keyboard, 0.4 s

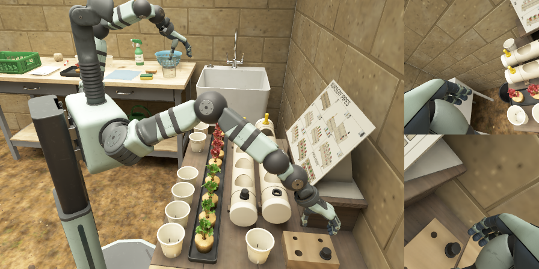R 343 643 582, 0 100 2, 98 0 -19, 56, tips 12 5 104, 17 74 105, 4 74 105, -10 74 103. L -96 313 1243, 0 100 0, -84 0 -54, 81, tips 13 10 103, 18 -89 104, 3 -90 105, -11 -90 102. Base. Camera 796, 0 50 87, 100 0 0

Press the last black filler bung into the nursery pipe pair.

R> d32 f47 s28 e3 x1
